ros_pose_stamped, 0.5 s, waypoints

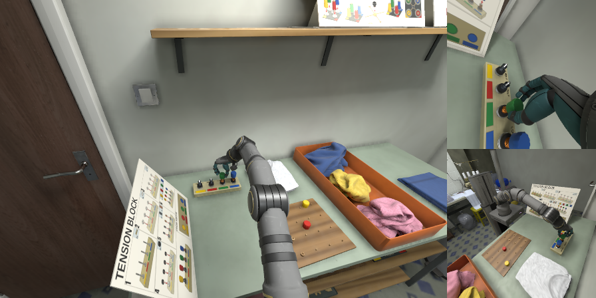R 670 -36 893, 0 -1 -100, 73 68 -1, 30, tips 13 18 105, 20 60 106, 6 61 106. Base. Camera 26 134 1482, 80 -22 -56, -27 -96 0
pose: {position: {x: 0.6704, y: -0.0365, z: 0.8932}, orientation: {x: 0.401, y: 0.916, z: -0.005, w: 0.004}}
gripper: {position: 0.0303}
thumb: {thumb_x: 0.0128, thumb_y: 0.0176, thumb_z: 0.1048}
index: {index_x: 0.0197, index_y: 0.0601, index_z: 0.1056}
middle: {middle_x: 0.0055, middle_y: 0.0608, middle_z: 0.1058}
base: {forward: 0.0000, left: 0.0000, turn_left: 0.000}

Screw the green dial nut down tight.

pose: {position: {x: 0.6691, y: -0.0378, z: 0.8930}, orientation: {x: 0.377, y: 0.926, z: 0.000, w: 0.002}}
gripper: {position: 0.0265}
thumb: {thumb_x: 0.0126, thumb_y: 0.0211, thumb_z: 0.1047}
index: {index_x: 0.0197, index_y: 0.0571, index_z: 0.1056}
middle: {middle_x: 0.0055, middle_y: 0.0578, middle_z: 0.1058}
